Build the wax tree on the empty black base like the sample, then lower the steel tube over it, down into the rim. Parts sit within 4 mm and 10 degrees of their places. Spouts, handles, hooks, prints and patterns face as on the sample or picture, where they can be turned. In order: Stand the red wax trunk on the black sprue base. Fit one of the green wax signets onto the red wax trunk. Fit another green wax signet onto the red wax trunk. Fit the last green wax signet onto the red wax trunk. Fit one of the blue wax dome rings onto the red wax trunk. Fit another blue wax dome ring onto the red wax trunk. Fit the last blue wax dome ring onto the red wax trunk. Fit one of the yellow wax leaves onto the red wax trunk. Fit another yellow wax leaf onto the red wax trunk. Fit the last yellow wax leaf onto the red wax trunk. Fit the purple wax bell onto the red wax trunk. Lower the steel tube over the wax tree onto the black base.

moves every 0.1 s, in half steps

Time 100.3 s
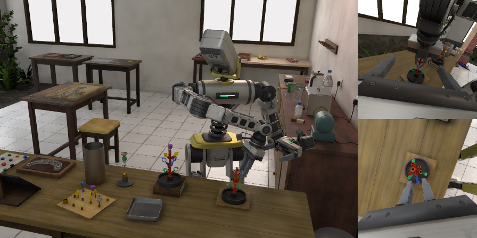C519 R575673585466594492473499596024e524602589 L604656592411509456456500590110e638677682

R492424489
R463428474
R434450465499500503500
R413476461497498504500
R402496462498498505500
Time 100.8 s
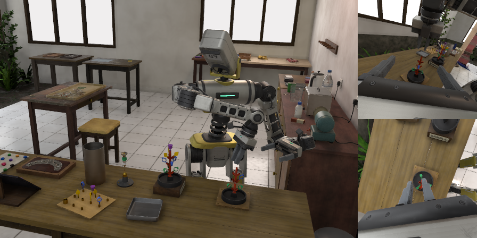C519 R560660577465593490472500596024e511593588 L605656592410509456456500590110e638677682

R401504465498498505500
R401508469498496505500
R401512472
R400516474497498504500e421496513
R401516476498498505500
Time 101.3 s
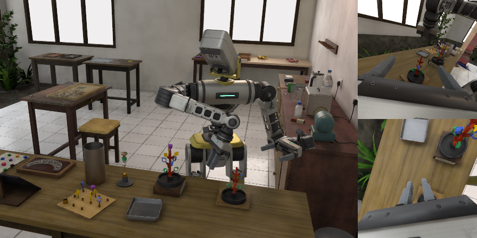C519 R532663569461591488469500595024e488592589 L604656592411509456456500590110e638677682

R400516479498496505500
R398518480
R399518482498498505500
R400520483498496505500
R399520486498496505500
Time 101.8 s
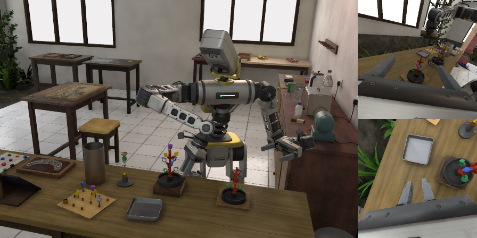C519 R505668564458590485466500594024e467594597 L605656592411509456456500590110e638677682

R399520489
R399522491497498504500e438508545
R398522492498496505500e445508546
R399522493498496505500e443520551
R399522493497498504500e445532555
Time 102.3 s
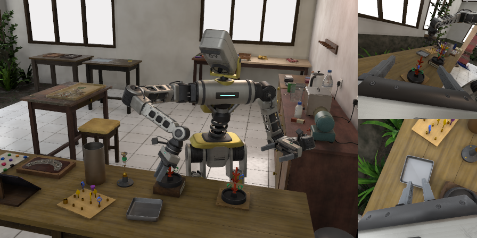C519 R480673562456588483464500593024e450598610 L605656592411509456456500590110e638676682

R399522498497498504500
R400522500498498505500
R399524502498498505500e461526555
R399526502498496505500
R398526505
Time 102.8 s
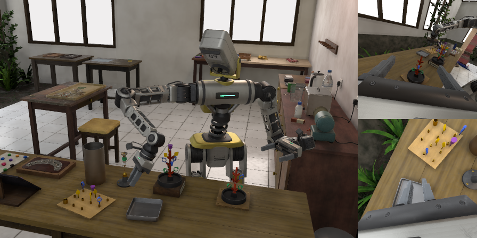C519 R449681562452586480461500592024e438605625 L604656592411509456456500590110e638677682

R402524508497498504500
R407526509497498504500
R414526510499498503500
R430526508
R445524507
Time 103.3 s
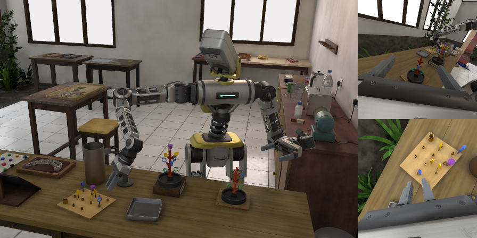C519 R426688564451585479460500592024e433607636 L604656592411509456456500590110e638677682

R462522502
R478520501
R490510499
hold
hold
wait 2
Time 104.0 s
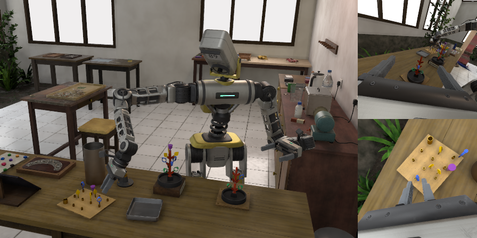C519 R422691564451584479460500592024e433608636 L604656592411509456456500590110e638677682

R495512498
R488522495500502500500
R483530493
R482532492
R485528492
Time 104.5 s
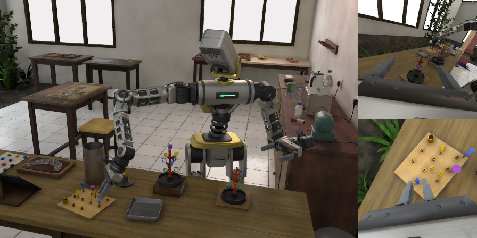C519 R419697563451584479461500592024e435609632 L604656592411509456456500590110e638677682

R486522494
R491516496e504510498
R495510498
hold
hold
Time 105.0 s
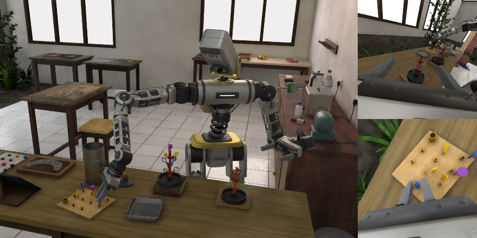C519 R416701562451584479461500592024e436611631 L604656592411509456456500590110e638676682

hold
R500500500500500500495
hold
R500500500500500500495
hold
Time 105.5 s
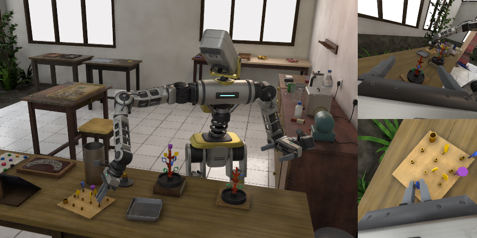C519 R416701562451584479461500592014e436611631 L604656592411509456456500590110e638676682

R500500500500500500496
hold
R500500500500500500497
hold
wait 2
R500486500
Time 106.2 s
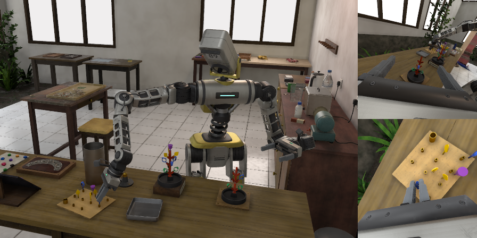C519 R417701562451584479461500592010e436611631 L604656592411509456456500590110e638676682

R504468500
R523456501
R547454502502498499500
R573462501508494498500
R592472502513490495500
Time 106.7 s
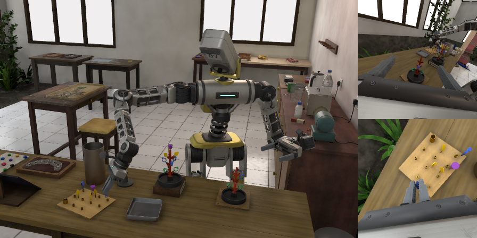C519 R424691562451585479460499592010e434609634 L604656592411509456456500590110e638676682

R601480502517486493500
R602482504518484491500
R602484504518482491500
R600486505518482491500
R602488504518482491500e524490455
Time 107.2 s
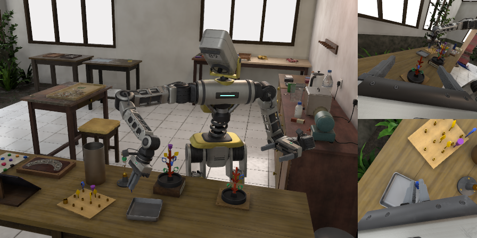C519 R454685563461591487445488583010e438608626 L604656592411509456456500590110e638676682

R601488502517482489500e526488452
R602488504517480489500
R602488504517480489500
R602488504517482489500
R602490504514482488500
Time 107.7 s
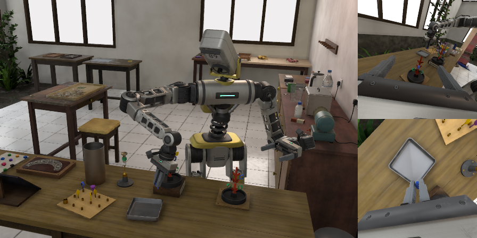C519 R482682564472596496430482569010e447606613 L604656592411509456456500590110e638677682

R602490504513480486500
R602490504513480486500e547496452
R602490504514480488500e550496455
R602490504513480486500e553500455
R602492504513480486500e555504459
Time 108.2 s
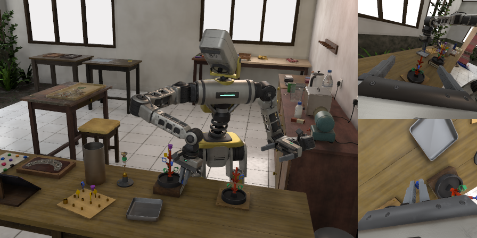C519 R510679566484599504416484552010e460606600 L605656592411509456456500590110e638676682

R602490504510480485500e557502462
R603490506510480485500
R603490506510480485500
R600492505509480484500
R600494505509482484500
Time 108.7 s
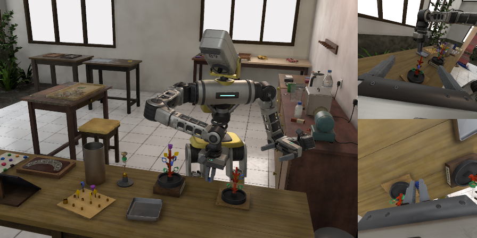C519 R538677567496599512406492533010e477608591 L604656592411509456456500590110e638676682

R597494507509484486500
R591496508506488490500
R576500511503492494500
R560504511500496496500
R541510512
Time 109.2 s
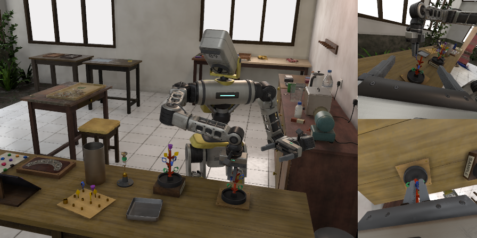C519 R559676569502598517403498523010e493610587 L605656592411509456456500590110e638676682

R523512513
R509508509
hold
hold
hold
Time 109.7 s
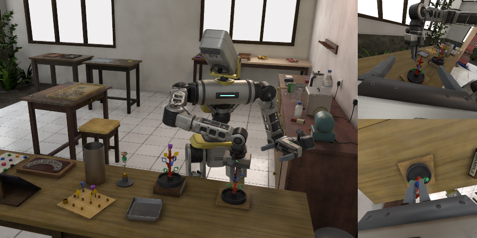C519 R564678571503599517403499523010e495611587 L604656592411509456456500590110e638676682

R499504503498502496500
R501508506499504494500
R501508506
R501506506
R501508506
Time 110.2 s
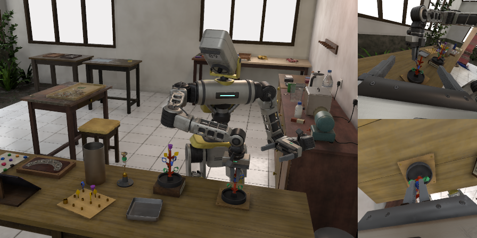C519 R564680573506599516403501525010e494613587 L605656592411509456456500590110e638676682

R502510508498500501500e500496500
R501506511494500501500
R501502515489500501500
R503508519489500501500
R504514520491500500500
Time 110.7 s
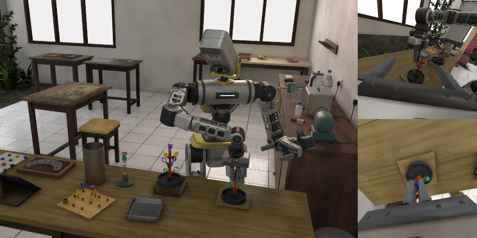C519 R565681576505600509403503525010e493611587 L604656592411509456456500590110e638677682

R504518520494500501500
R502518517
R502520517501500502500
R501522518
hold
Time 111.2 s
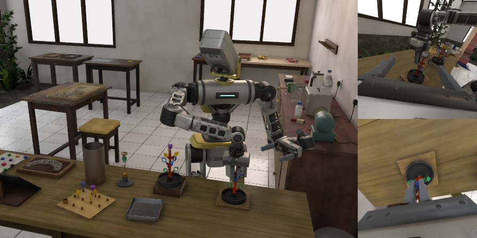C519 R565682577505600504403504526010e493611587 L604656592411509456456500590110e638676682

hold
R499514510
R497508504507498501500
R497504499509498500500
R496500493509500500500
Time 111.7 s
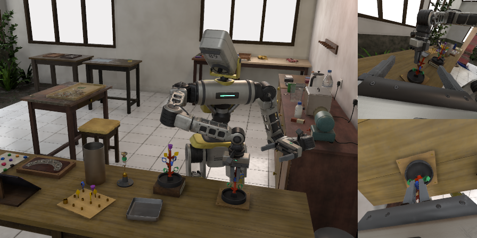C519 R565682577505600509403503525010e493612587 L604656592411509456456500590110e638677682

R494500489511500499500
R495500487512500498500
R497498490508500498500
R501498497504500498500
hold
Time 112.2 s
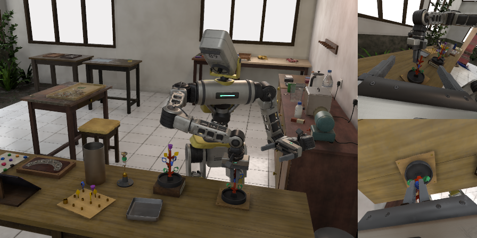C519 R564682575506599515403502525010e493613587 L604656592411509456456500590110e638677682

hold
R500500500500500500514
hold
hold
hold
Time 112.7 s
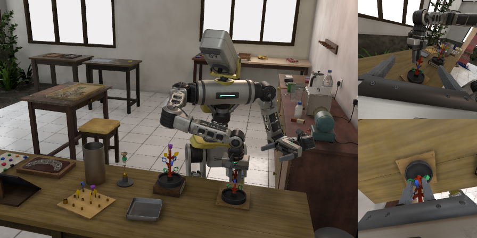C519 R564682575507599516403503525024e493613587 L604656592411509456456500590110e638677682

hold
hold
R499484498
R494468497
R469460497500502500500
R443460499501506502500
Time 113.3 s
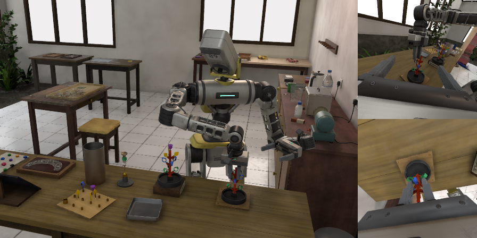C519 R561676575507599515403503526024e490610588 L605656592411509456456500590110e638677682

R420466503501514506500
R407474505503522510500
R405484506505528513500
R410488506506530515500e441480525 Le501500502
R412492505504532516500
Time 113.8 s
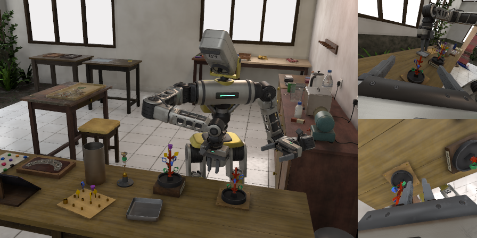C519 R538670576501598517411493545024e471605594 L604656592411509456456500590110e638677682

R412492505504532516500
R410494505502532517500
R411496507502532517500
R413498506501532515500
R413498506501532515500
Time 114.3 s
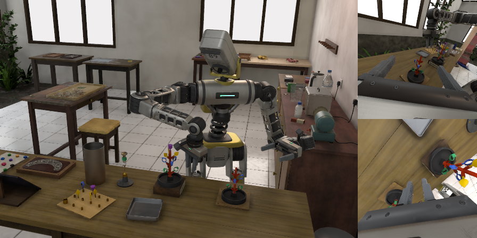C519 R513668577493598520431480570024e456603603 L605656592410509456456500590110e638676682

R411498507501532518500
R413500506499532519500
R412500505498532517500e463492541
R410500506500532516500
R412502505498530517500
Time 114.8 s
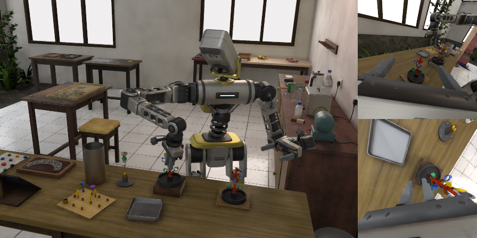C519 R489668579484596523459472587024e445602614 L605656592411509456456500590110e638676682

R413504506498530517500
R413504506496532518500
R411504507497532520500
R411506507496530518500
R413508506494530519500
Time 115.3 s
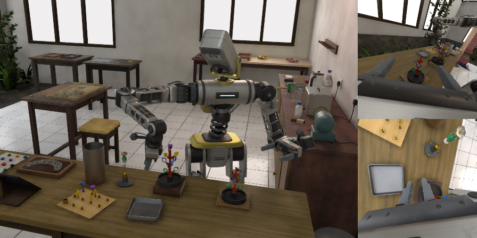C519 R467669581477594526488470595024e438604625 L604656592411509456456500590110e638676682

R413508506494530519500
R413508508494530519500
R412510509493530520500
R413510506493528520500
R413512506492528518500
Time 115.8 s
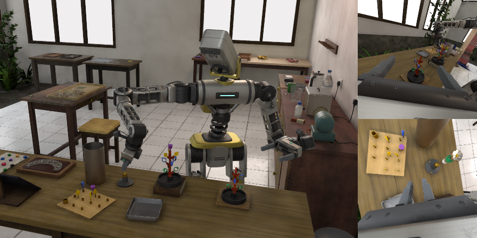C519 R441672583468590529523478595024e434606633 L604656592411509456456500590110e638676682

R413514508490530519500
R413516508491528521500
R413518508491528521500
R412522509490526519500
R408526511491524516500
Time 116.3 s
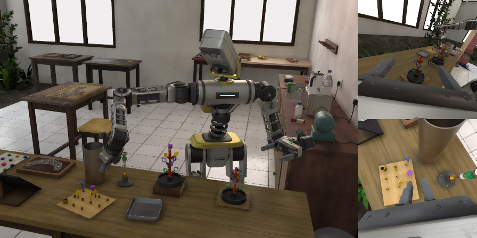C519 R416677585460586531551493586024e433607637 L605656592411509456456500590110e638676682

R410534514493516513500
R417540515496510509500
R436544516
R456544515
R473536512e501498493
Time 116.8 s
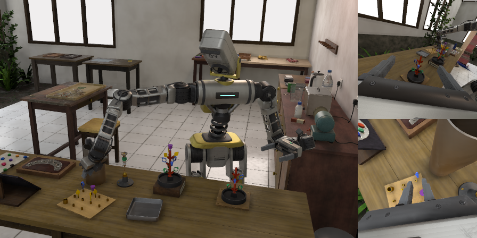C519 R397688589457584532559499581024e434610635 L604656592411509456456500590110e638676682

R482526509
R493512504
hold
hold
hold
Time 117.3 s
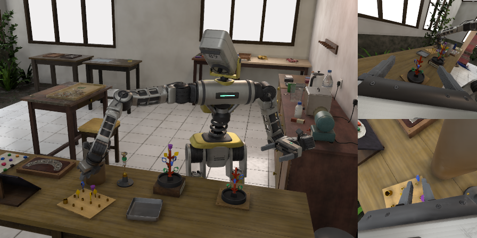C519 R395691591457584532559499581024e434609634 L604656592411509456456500590110e638677682

R495510503
R490522507498500501500
R486530512
R484532513
R486528512
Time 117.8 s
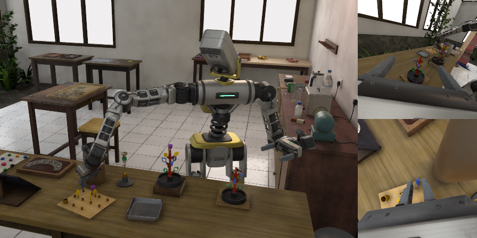C519 R392697593457584531559500581024e435611633 L604656592411509456456500590110e638677682

R489522508
R491516505
R496510502
R499504503
hold
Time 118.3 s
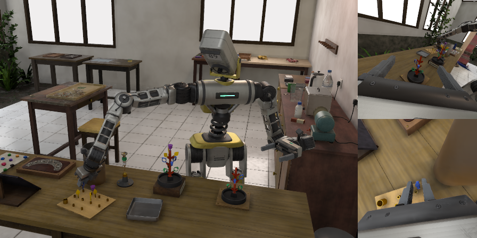C519 R390701594457585531559500581024e435612632 L604656592411509456456500590110e638677682

hold
hold
R499500498500500500495
hold
R500500500
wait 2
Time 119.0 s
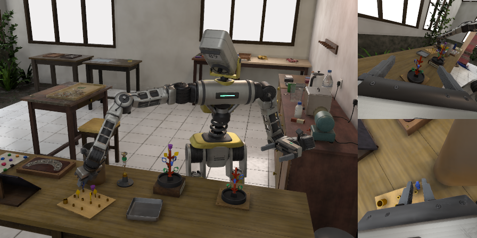C519 R390701594457585531558500581024e435612632 L604656592411509456456500590110e638677682

hold
R500500500500500500495
hold
R500500500500500500496
hold
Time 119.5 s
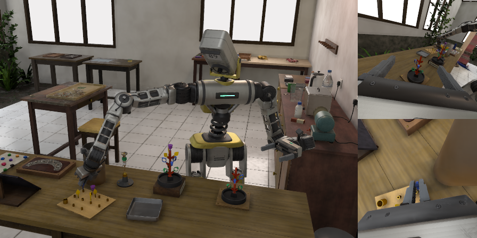C519 R390701594457585531558500581011e435612632 L604656592411509456456500590110e638677682

R500500500500500500497
hold
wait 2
R500484500
R502464499
R510444493
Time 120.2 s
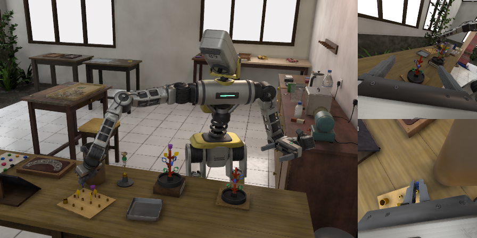C519 R390698594457584531558500581010e434611634 L604656592411509456456500590110e638677682

R523432483
R546434468499502498500
R569442456497502495500
R585454452494502494500
R593462454493502490500
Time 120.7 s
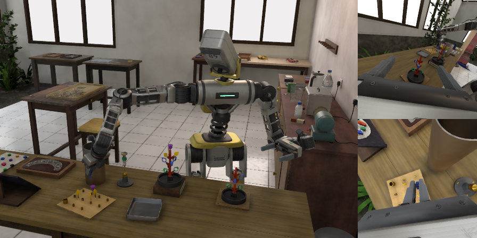C519 R402682587459586530559500581010e433608637 L604656592411509456456500590110e638677682

R597470461492502489500
R599474465490502490500
R603478467491504487500
R604480469491504487500
R605482475492502489500e510490481
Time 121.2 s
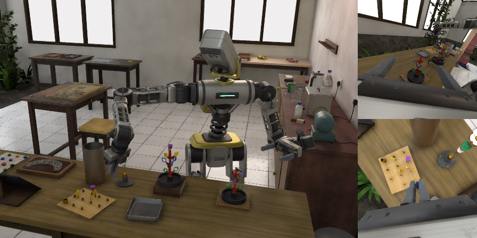C519 R432674576470593522561501579010e435606633 L604656592411509456456500590110e638677682

R607484479492502489500e510488476
R609486482491504487500e513490477
R608490485491504487500e512492480
R608490489491502487500
R608490494491502487500
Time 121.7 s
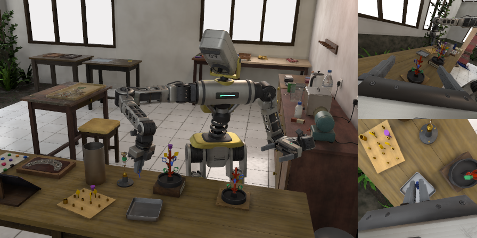C519 R461670571481597514563501577010e438604626 L604656592410509456456500590110e638677682

R608492498491504487500
R610494502491504487500
R609496505492502489500
R609498507492502489500e526492463
R609498512491504487500e525490466
